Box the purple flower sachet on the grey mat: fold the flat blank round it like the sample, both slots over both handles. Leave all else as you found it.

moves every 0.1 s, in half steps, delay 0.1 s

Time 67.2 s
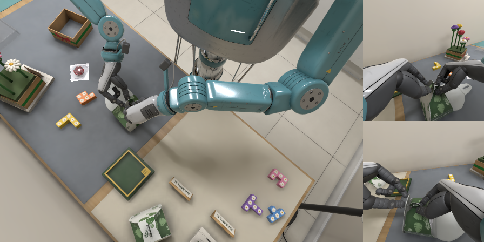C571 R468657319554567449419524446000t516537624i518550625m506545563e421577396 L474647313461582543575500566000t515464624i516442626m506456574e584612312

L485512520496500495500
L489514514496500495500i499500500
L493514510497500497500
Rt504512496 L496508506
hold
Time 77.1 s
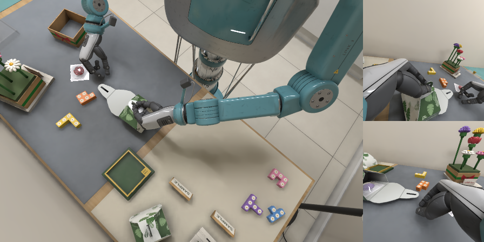C571 R444671354540580455425500433000t515536624i516557625m506544575e420573421 L479649314439550562571500570000t516462624i517448625m506455563e596614311

R502500499 L498478495504518505500
R507502490 L498480496503516503500
R513502481 L498482501503512503500
R518502477 L498490501503508503500
R518502477
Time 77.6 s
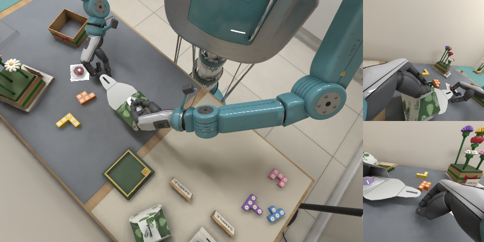C571 R446672351540580455425500433000t515536624i516557625m506544575e420575419 L479644313446546571579500561000t516462624i517448625m506455563e594610307

R513500481e499506478 L500500500
R511500484 L500500500
R507500490 L500512500497500497500
L500526500494500496500
R500498500 L498528501494500496500
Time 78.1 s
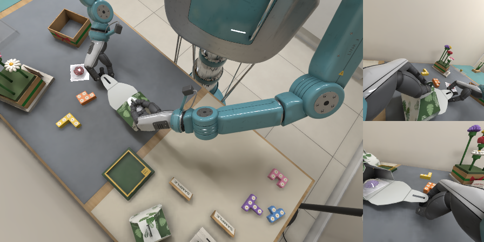C571 R449672347540580455425500433000t515536624i516557625m506544575e420576415 L479647313447548570580500560000t516462624i517448625m506455563e593611308

L499526503493500494500
L500524500e496496495
R500498500 L500522500494498496500e497498497
L500520500e496500500
L500516500497500497500e495502502
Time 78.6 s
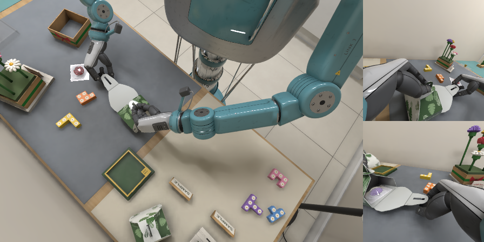C571 R449671347540580455425500433000t515536624i516557625m506544575e420576416 L479653313448553567579500561000t516462624i517448625m506455563e591611308

hold
R500498500 L500504500
hold
R500500500
Lt502492497
Lt502490497i501507498
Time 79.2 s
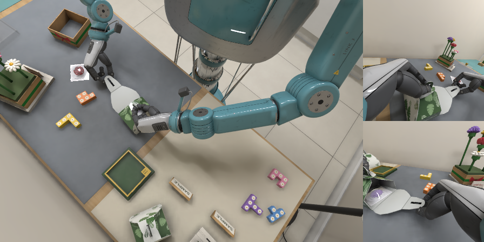C571 R449671348540580455425500433000t515536624i516557625m506544575e420576416 L478654313449554567580500561000t516461624i517448625m506455563e591611308

R502496499 Lt502488496i501510497
R506474499499504498500 Lt502490497i501508497
R514448496499506498500 Lt502489496i502510496
R520434487496504495500 Lt502487495i502511495
R526432475492502492500 Lt502485494i502512495
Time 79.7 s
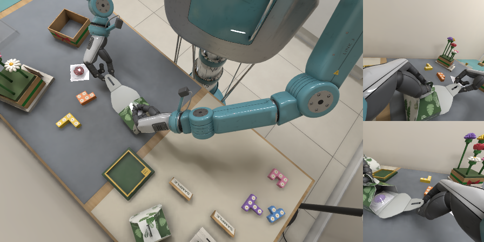C571 R451662346540579453423500436000t515536624i516558625m506544575e420571420 L479654313449554567580500561000t516461624i517449625m506455563e591611308

R531436462489500490500 Lt501490496i500507497m500500499
R537444455486500489500 Lt502489496i501508497
R543454448486500489500 Lt502490497i501507498
R547466444486500489500 Lt502489496i502509496
R548476441486500489500 Lt502487495i502511495
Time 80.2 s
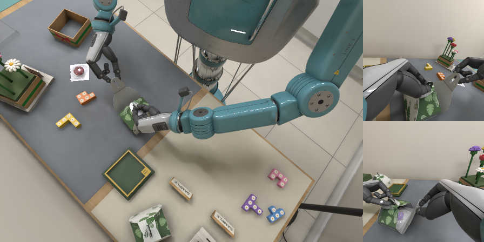C571 R462648334547568444423500436000t515536624i516558625m506544575e419572416 L479654313449554567580500561000t516461624i517449625m507455562e591611308

R547486444489500490500e502528445 Lt502486495i502513495
R543496450492500492500e504526439 Lt502487495i501510496
R537502455 Lt502486495i501511496
R529506463 Li502512495
R523506472498500501500
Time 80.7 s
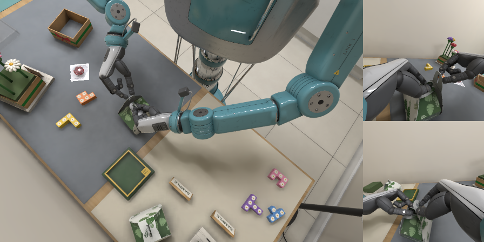C571 R473646321550562440423501436000t515536624i516557625m506544575e421579402 L479654313449554567580500561000t516461624i517449625m507455562e591611308

R513504485
hold
hold
Lt502488496i501509496
Lt502493498i500504498
Lt501494498i500503499
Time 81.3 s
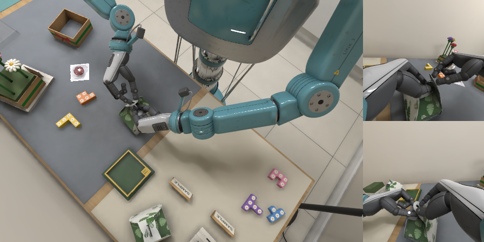C571 R475647319550562440423500436000t515536624i516557625m506544575e421580400 L479654313449554567580500561000t516461624i517448625m507455562e591611308

R500502500 Lt501492497i500506498
R504506494 Lt502490497i501508497
R507508490500498500500 Lt502489496i502510496
R509510490 Lt502487495i502511495
R508510492 Lt502485495i502512495
R505506496 Lt502490497i501507498
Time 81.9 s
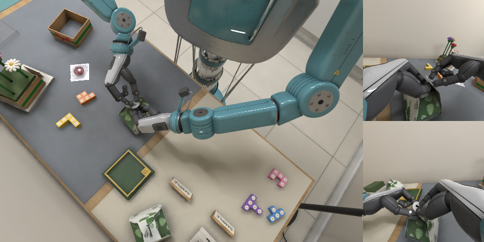C571 R476649317551562440424500435000t515536624i516557625m506544575e422582397 L479654313449554567580500561000t516461624i517449625m507455562e591611308

Lt502489496i501508497
Lt502487495i501510496
Lt502486495i502512495
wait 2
R499502498t500498500i500502500 L500498500t501493498i501506498
Rt500497500 Lt499500500i499500500
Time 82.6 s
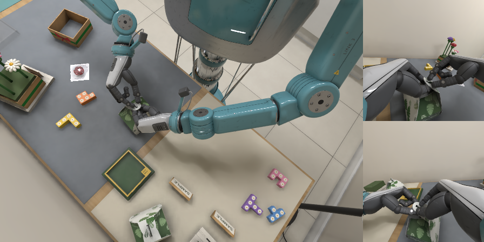C571 R476649317551562440424500435000t515536624i516558625m506544575e422582397 L479654313449554567580500561000t516461624i517448625m507455562e591611308

L500496500t500501500i499499500
R502502499t499498500 L498496501t500502500i499499500
L498496501t501502500i500498500
R502502499 L499494498t501503500i500497500
Lt500508500i499488500m500501504
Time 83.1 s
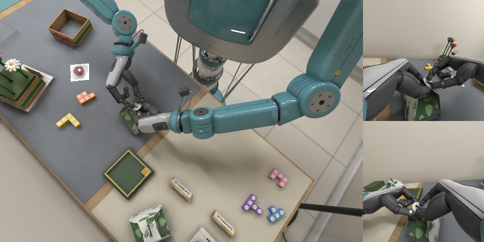C571 R476649317551562440424500435003t515534624i516559625m506544575e422582397 L479653313449554567579500561000t516464624i516446625m507455562e591611308

R502504499502502499500t500505499i500497499m500500498 L501494497t500513500i499484499
Rt501508498i501494498m500500497 L517492484497498499500t500513500i499484499m500501508
R502504499m500500497 L535486465494494496500t500507500i499492499m500500504
R501508497t499497501i499504501m500500501 L547482448493494494500t500506500i499495500m500500506
R501512497t499494502i499506502 L551476442492494492500t500506500i500495501m500500505
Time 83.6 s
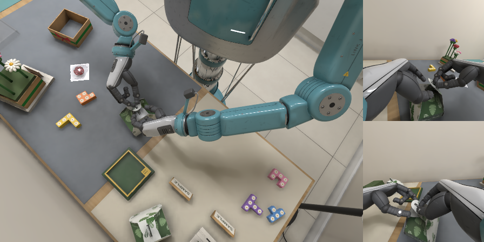C571 R477650317550562440423501436000t516539623i517555624m506544572e423583396 L485651306448558563578501563020t515477624i515429624m507456570e598607304

R502516499t499493502i499506502 L553466433490496491500t500504500i500497501m500500502
R501516502501502502500t500497501 L553458426489500490500m500500502
R501512502501506502500i500501500 L551456427490500491500
R499508503500510500500 L545460434490500491500e532458473
R499506503500510500500i500499500 L534468450492500492500e523466479
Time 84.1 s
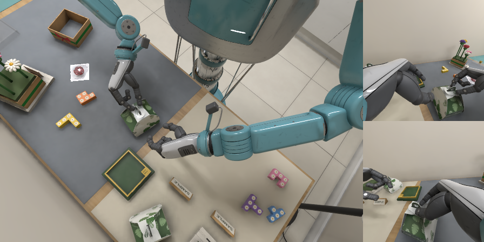C571 R477653317548563438421500439003t516534625i516560625m506544574e424586395 L499641288452568556576501565025t515481624i515426625m507457574e609597295

R499504503500510500500t499500500 L524478465496502495500e514478487
R499504503500510500500 L512490482
R499504503500508500500t498500499 L504498494499500498500
Rt497500499
hold
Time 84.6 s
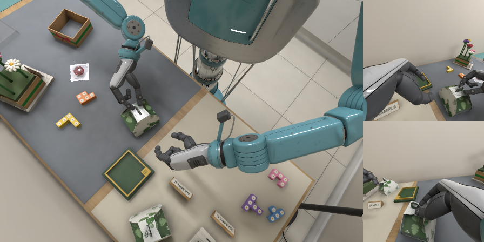C571 R476654317544562435417500445003t517533624i516559625m506544574e425588395 L502638283454570555577500564025t515481624i515426625m507457574e611594294

Rt496501500i499501500 L499500498
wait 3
R500500500t496498499i499504500
R500496500t496493499i499509500
R499492498t496491499i499509500
R500488500t497492500i500504500
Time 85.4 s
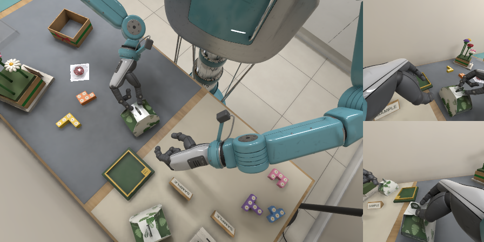C571 R476653317543563435417501445011t513529624i515566625m506544574e425587395 L502638283454570555577500564025t515481624i515426625m507457574e611594294

R499474503t501497500
R492456508t502497501i500503500
R473448523499496498500t503493501i500509500
R456450539497490497500t502492500i500510500
R445454549495488498500t501494500
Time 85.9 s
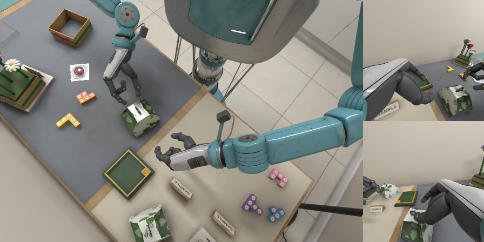C571 R471642322546562436419501442024t515520624i515574625m506544574e420578405 L502638283454570555577500564025t515481624i515426625m507457574e611594294

R444458551495488498500
R453466541497490497500
R467478528497492497500 L500500500
R482490514
hold
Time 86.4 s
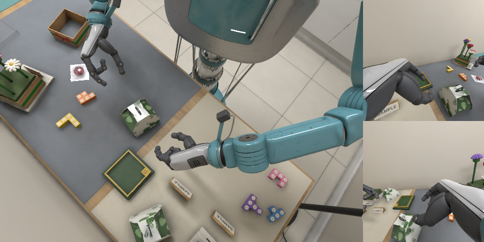C571 R461635331552559438423500436029t515517624i515577625m506544574e419566423 L502638283454570555577500564025t515481624i515426625m507457574e611594294

R500500500
hold
hold
hold
hold
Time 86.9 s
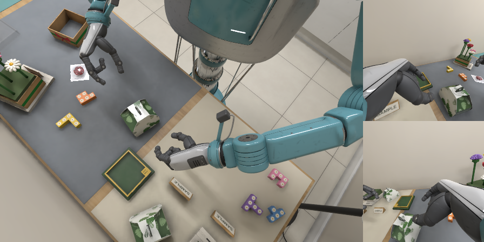C571 R461635331552559438423500436029t515517624i515577625m506544574e419566423 L502638283454570555577500564025t515481624i515426625m507457574e611594294

hold
hold
hold
hold
hold
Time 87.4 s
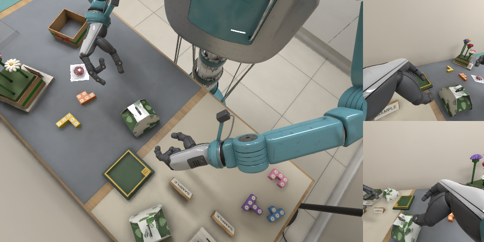C571 R461635331552559438423500436029t515517624i515577625m506544574e419566423 L502638283454570555577500564025t515481624i515426625m507457574e611594294

done
